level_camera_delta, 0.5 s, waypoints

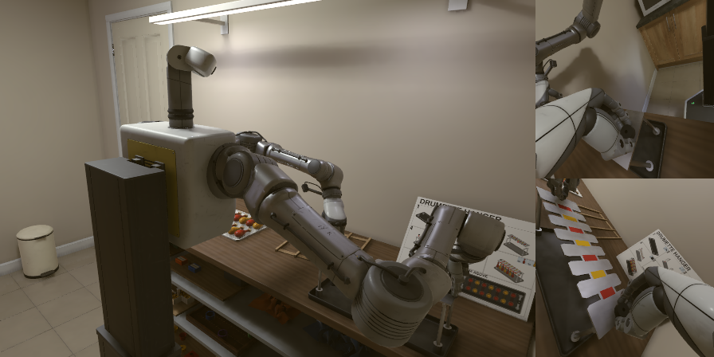R 493 515 801, 9 100 -1, 19 0 98, 20, tips 15 31 134, 26 68 135, 6 67 135, -11 47 60. L 214 513 1047, 1 100 1, -9 -1 100, 20, tips 15 -31 134, 25 -68 135, 7 -68 135, -11 -46 61. Base. Camera 691, 0 27 96, 100 -2 0

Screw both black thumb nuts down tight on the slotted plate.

R501501499500500500485t496510497i499495498m500495498r500500500 L500500498500568502503t500502501i500498500m500499500r500501501 B500500500
